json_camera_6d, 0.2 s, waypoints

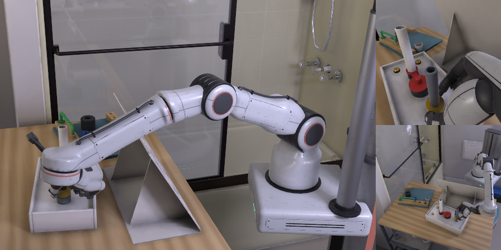R -340 176 1482, -49 55 67, 63 -31 71, 18, tips 22 39 176, 22 93 178, 9 63 89, -14 60 80, -31 60 72. Base. Camera 886, 4 -91 -42
{"arm": {"position": [-0.340, 0.176, 1.482], "rotation": [-0.603, -0.774, 0.195, 0.629, -0.311, 0.712], "gripper": 0.018, "thumb": [0.022, 0.039, 0.176], "index": [0.022, 0.093, 0.178], "middle": [0.009, 0.063, 0.089], "ring": [-0.014, 0.060, 0.080], "little": [-0.031, 0.060, 0.072]}, "base": [0.000, 0.000, 0.000]}

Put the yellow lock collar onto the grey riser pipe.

{"arm": {"position": [-0.340, 0.176, 1.482], "rotation": [-0.612, -0.769, 0.184, 0.616, -0.317, 0.721], "gripper": 0.003, "thumb": [0.022, 0.045, 0.175], "index": [0.023, 0.086, 0.177], "middle": [0.009, 0.063, 0.090], "ring": [-0.014, 0.061, 0.080], "little": [-0.030, 0.059, 0.073]}, "base": [0.000, 0.000, 0.000]}
